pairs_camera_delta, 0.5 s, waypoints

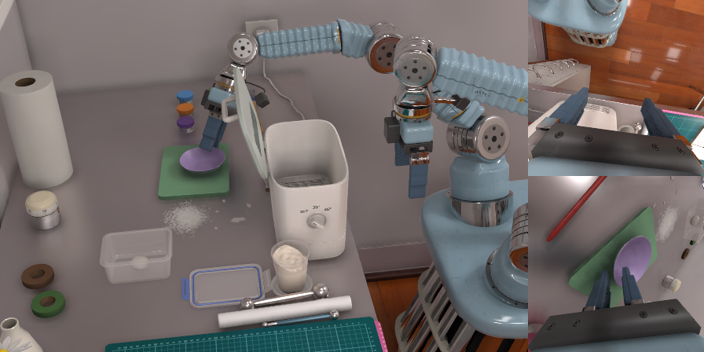R -121 -68 1793, -33 94 5, -24 -3 -97, 24. L 259 -3 1439, 6 83 55, 9 55 -83, 94. Camera 1719, -6 -83 -55

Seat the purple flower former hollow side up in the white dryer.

R: position x=+0 y=+0 z=+1 rotation rx=-0.1 ry=+0.0 rz=+0.1 grip=-9 | L: position x=+0 y=+0 z=+0
